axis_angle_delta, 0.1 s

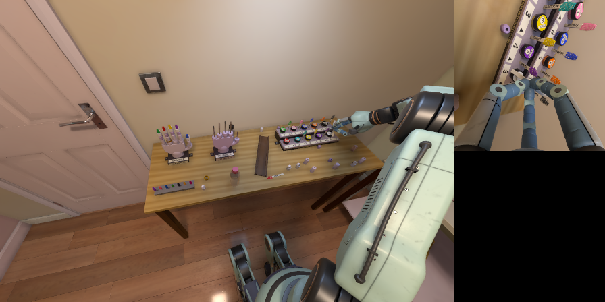R 464 -495 788, 58 13 -80, 81 -16 56, 0, tips 0 -7 147, 6 4 148, -7 4 147. Base. Camera 83 187 1301, 61 -19 -77, -30 -95 0

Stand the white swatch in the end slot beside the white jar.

position: 1.2 -3.4 -1.2; rotation: 0.45 -0.74 -0.50 7.3; thumb: 0.0 0.4 -0.2; index: -0.6 -0.3 -0.3; middle: 0.6 -0.4 -0.3
base: 0.0 0.0 0.0
